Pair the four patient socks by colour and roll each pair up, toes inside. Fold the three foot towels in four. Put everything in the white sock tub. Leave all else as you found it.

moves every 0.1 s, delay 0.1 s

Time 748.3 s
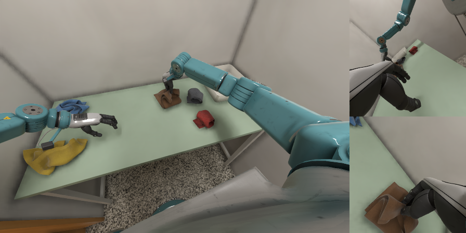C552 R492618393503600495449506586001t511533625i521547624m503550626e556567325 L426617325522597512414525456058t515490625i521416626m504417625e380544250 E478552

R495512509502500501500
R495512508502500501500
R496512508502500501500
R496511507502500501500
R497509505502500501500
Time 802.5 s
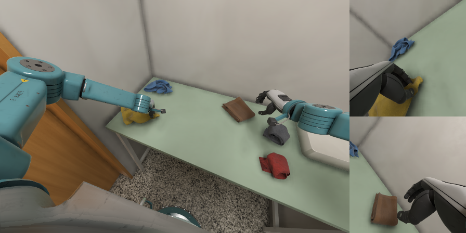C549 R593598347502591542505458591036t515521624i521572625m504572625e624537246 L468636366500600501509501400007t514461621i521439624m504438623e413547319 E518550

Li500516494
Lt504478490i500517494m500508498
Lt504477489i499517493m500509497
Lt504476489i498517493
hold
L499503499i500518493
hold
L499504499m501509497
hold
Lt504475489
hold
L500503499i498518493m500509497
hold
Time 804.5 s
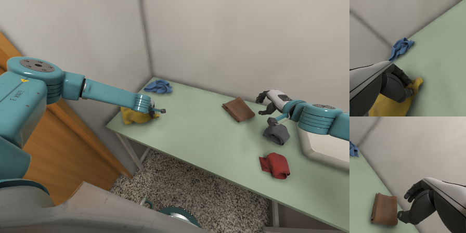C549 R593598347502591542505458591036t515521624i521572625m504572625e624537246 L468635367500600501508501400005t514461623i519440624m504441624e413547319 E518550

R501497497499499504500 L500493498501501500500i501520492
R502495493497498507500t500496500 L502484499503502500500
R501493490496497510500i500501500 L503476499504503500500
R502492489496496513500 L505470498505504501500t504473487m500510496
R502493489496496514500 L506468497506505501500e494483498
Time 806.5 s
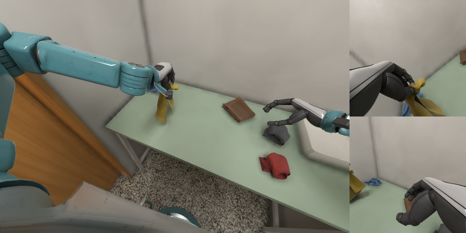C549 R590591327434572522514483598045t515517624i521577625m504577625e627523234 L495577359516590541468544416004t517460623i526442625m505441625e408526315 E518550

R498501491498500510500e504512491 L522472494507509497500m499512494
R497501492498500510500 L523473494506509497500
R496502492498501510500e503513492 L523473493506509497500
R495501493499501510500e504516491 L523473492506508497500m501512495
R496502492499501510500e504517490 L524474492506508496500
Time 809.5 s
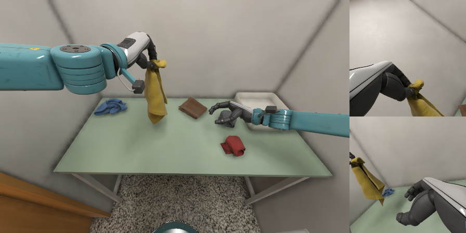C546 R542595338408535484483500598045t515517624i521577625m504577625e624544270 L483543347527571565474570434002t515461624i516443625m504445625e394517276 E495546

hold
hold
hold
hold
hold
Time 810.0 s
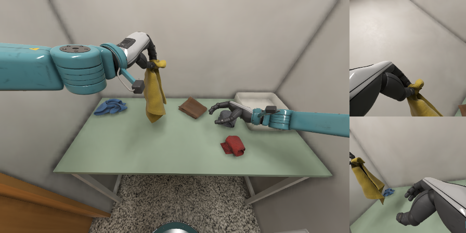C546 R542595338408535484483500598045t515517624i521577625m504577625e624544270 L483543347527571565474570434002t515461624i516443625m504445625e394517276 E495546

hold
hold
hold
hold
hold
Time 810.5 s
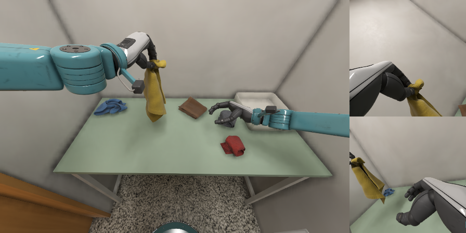C546 R542595338408535484483500598045t515517624i521577625m504577625e624544270 L483543347527571565474570434002t515461624i516443625m504445625e394517276 E495546

hold
hold
hold
hold
hold
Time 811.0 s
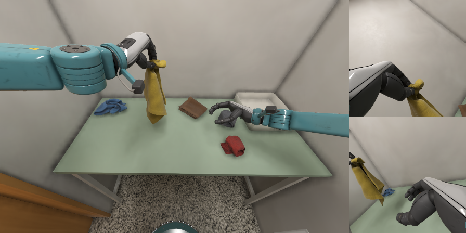C546 R542595338408535484483500598045t515517624i521577625m504577625e624544270 L483543347527571565474570434002t515461624i516443625m504445625e394517276 E495546

hold
hold
hold
hold
hold
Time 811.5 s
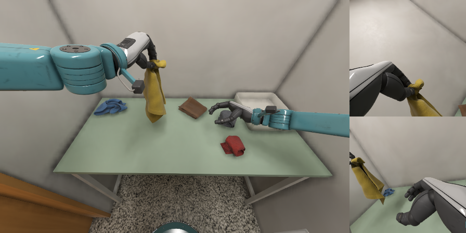C546 R542595338408535484483500598045t515517624i521577625m504577625e624544270 L483543347527571565474570434002t515461624i516443625m504445625e394517276 E495546

hold
hold
hold
hold
hold
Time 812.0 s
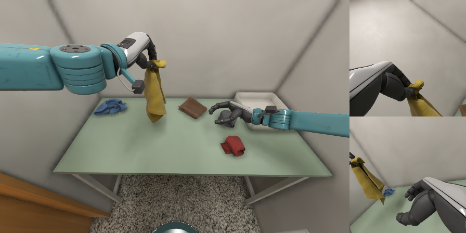C546 R542595338408535484483500598045t515517624i521577625m504577625e624544270 L483543347527571565474570434002t515461624i516443625m504445625e394517276 E495546

hold
hold
hold
hold
hold
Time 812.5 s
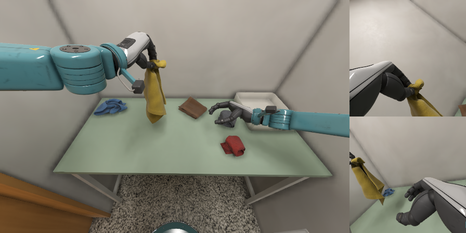C546 R542595338408535484483500598045t515517624i521577625m504577625e624544270 L483543347527571565474570434002t515461624i516443625m504445625e394517276 E495546

hold
hold
hold
hold
hold
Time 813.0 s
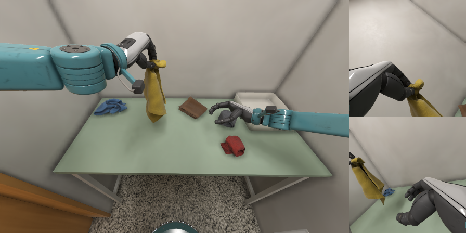C546 R542595338408535484483500598045t515517624i521577625m504577625e624544270 L483543347527571565474570434002t515461624i516443625m504445625e394517276 E495546

hold
hold
hold
hold
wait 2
R494500502500499501500t500504500i500497500m500497500
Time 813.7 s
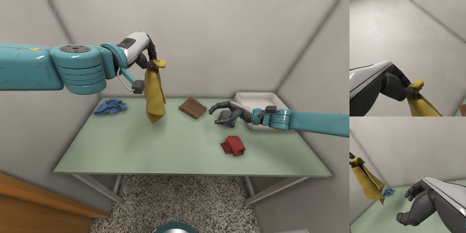C546 R542595338408535484483500598045t515517624i521577625m504577625e624544270 L483543347527571565474570434002t515461624i516443625m504445625e394517276 E495546

R487500505500498501500t500505500i500495500m500496500
R478500508499497501500t500505500i500495500m500496500
R471498510499495501500t500504500i500496500m500496500
R465498512500495502500t501507499i500496499m500498500
R462498513500495502500t500501500i500499500
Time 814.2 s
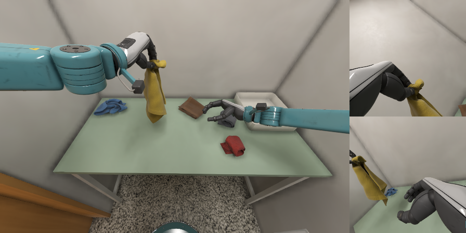C546 R533594341408533479478500598035t515522624i521571625m504572625e619545277 L483543347526571565474570434002t515461624i516443625m504445625e394517276 E495546

R461498512500495502500t500506499i500495499m500498500
R460497512500494501500t501514497i500489498m500494499
R460498512499495501500t500498500i500501500m500499500
R461497512499496501500t499493501
R464498510500496501500t499491502
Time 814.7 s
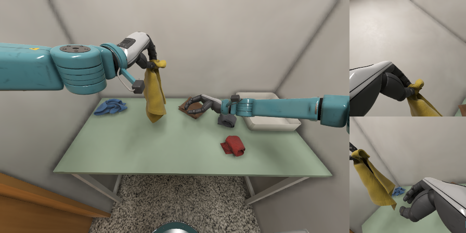C546 R513593347410530469468500595018t516532622i521563624m504568624e605547291 L483543347526571565474570434002t515461624i516443625m504445625e394517276 E495546

R467498508500496501500
R474499506
R483499505500499501500
R492500503
hold
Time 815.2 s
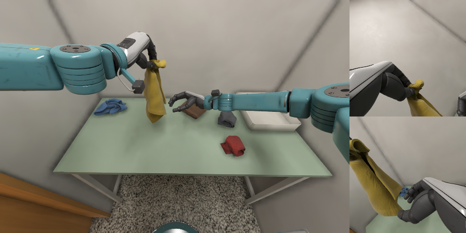C546 R498592351411529464463500593031t515523624i521570625m504570625e593548298 L483543347526571565474570434002t515461624i516443625m504445625e394517276 E495546

hold
hold
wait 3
R501500499
hold
hold
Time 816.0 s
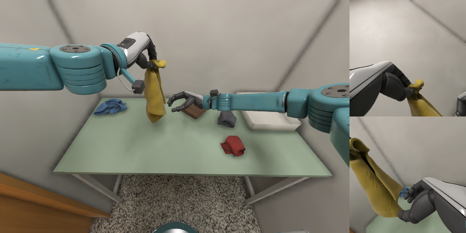C546 R497592351411528464463500593031t515523624i521570625m504570625e592549298 L483543347527571565474570434002t515461624i516443625m504445625e394517276 E495546

hold
R499500500
R496501499
R493503498
R488505496500500499500
R483507494
R481507493
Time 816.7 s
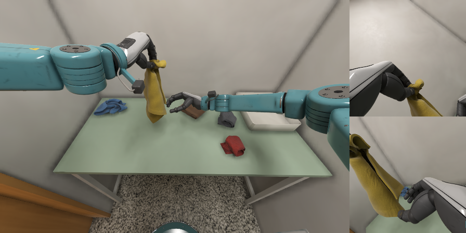C546 R494593350411529464463500593031t515523624i521570625m504570625e591550299 L483543347527571565474570434002t515461624i516443625m504445625e394517276 E495546

R482507494
R486505495
R490504496
R495502498
hold
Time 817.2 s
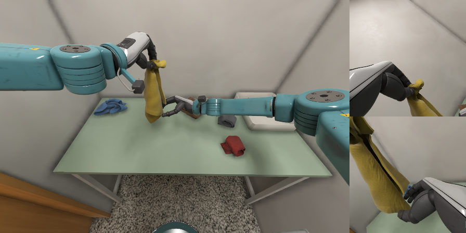C546 R486596347411529464463500593031t515523624i521570625m504570625e587554300 L483543347527571565474570434002t515461624i516443625m504445625e394517276 E495546

hold
hold
Rt500504500i500498500m500498500
Rt500506500i500497500m500496500
Ri500497500
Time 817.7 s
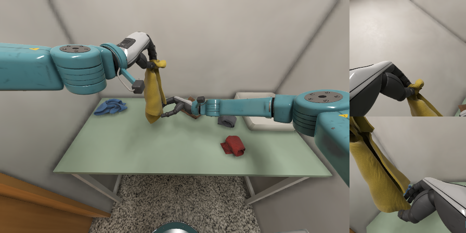C546 R486597347411529464463500593028t515525624i521569625m504569625e587554300 L483543347527571565474570434002t515461624i516443625m504445625e394517276 E495546

Rt500505500i500497501m500496501
Rt500504500i500497500m500496500
Rt500504500i500495500m500495500
Rt500504500i500495500m500495500
Rt500504500i500496500m500495500
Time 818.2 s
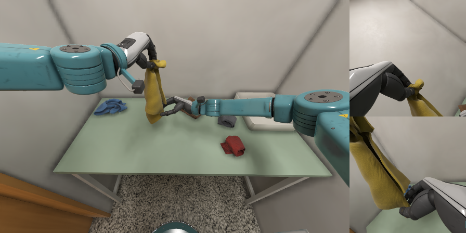C546 R486597347411529464463500593015t515532624i521563625m505562625e587554300 L483543347527571565474570434002t515461624i516443625m504445625e394517276 E495546

Rt500504500i500495500m500495500
Rt500505500i500495500m500495500
Rt500505500i500495500m500495500
Rt500505500i500494500m500495500
Rt500507499i500493499m500494499
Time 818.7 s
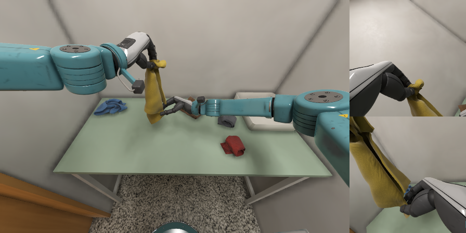C546 R486597347411529464463500593005t515537625i521557626m504555626e587554300 L483543347527571565474570434002t515461624i516443625m504445625e394517276 E495546

Rt500504499i500492499m500493499
Ri500492498m500493499
Rt500508498i500495498m500497498
Rt502522493i499488495m500494496
Rt503534487i498481492m501490494
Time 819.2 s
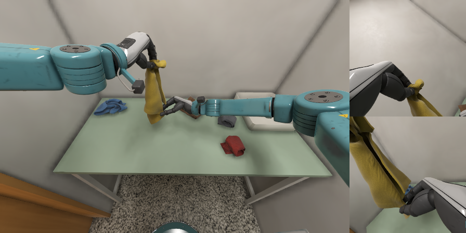C546 R486597347411529464463500593003t515535626i522554626m504553627e587554300 L483543347527571565474570434002t515461624i516443625m504445625e394517276 E495546

Rt505539481i497476488m501486492
Rt505538482
Ri499476488
hold
hold
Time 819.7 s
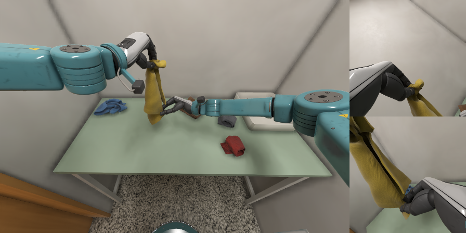C546 R486597347411529464463500593001t515537626i521554626m506553626e587554300 L483543347527571565474570434002t515461624i516443625m504445625e394517276 E495546

hold
hold
hold
hold
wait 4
R501500500501500499500
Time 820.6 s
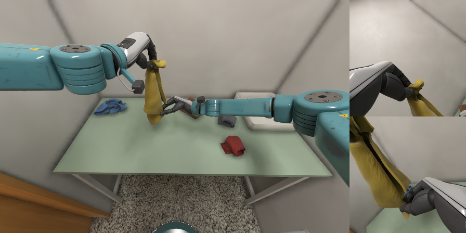C546 R486597347411529464463500593001t515537626i522554626m506553626e587554300 L483543347527571565474570434002t515461624i516443625m504445625e394517276 E495546

R504498500502500498500 L498500500499500500500
R508495500504500497500 L495501500499501499500
R514492500506500495500 L491503500498501499500
R518489500509500493500 L488505499497501499500
R520486500511500492500 L487506500496502499500
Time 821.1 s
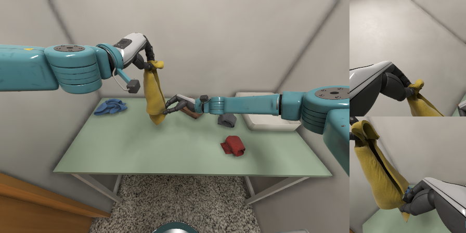C546 R490595347413537467463496593001t515537626i522554626m506553626e590551299 L480544347528572563474569433002t515461624i516443625m504445625e392518275 E495546

R521484500511501491500 L486507500495502498500
R520483500511501491500 L486508500494502498500
R518482500512501491500 L487509500494502498500e491499490
R516481500512502491500 L489509500494503498500t504469485
R514480499512502491500 L490510500493503497500
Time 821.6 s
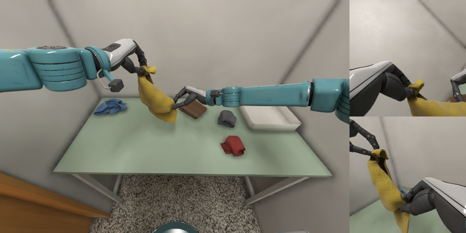C546 R501587347420556479463482591001t515537626i522554626m506553626e600540295 L473548347532577555473563427002t515461624i517443625m504445625e387519270 E495546

R512480499512502491500 L490511500493503496500
R511479499512502491500 L491512500493502496500
R511478499512503492500 L491514500492502496500
R510476499512504492500 L492515499492503496500
R508475499512504492500 L492515499492504495500
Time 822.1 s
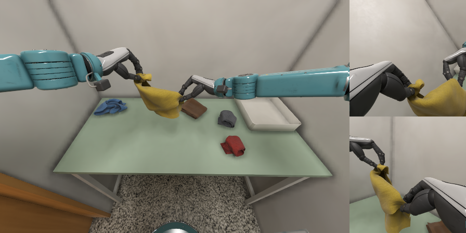C546 R508576347430571497464468588001t515537626i522554626m506553626e606529290 L469555346540581543474555421002t515461624i517443625m504445624e383521266 E495546

R507475498512504493500 L492516500491503494500
R506476498511504493500 L494516500491503494500
R505478499510504494500 L496515500492503495500
R502483500508503496500 L497511499494502496500
R501488500505503497500 L498508500496501497500
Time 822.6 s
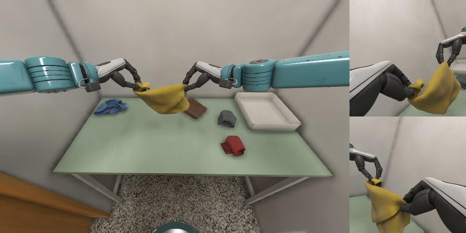C546 R511564347439578517466455583001t515538626i522554626m506553626e608519284 L466563346551582528474546415002t515462624i517443625m504445624e381522265 E495546

R500493500 L499505500
hold
R500500500501500500500
hold
hold
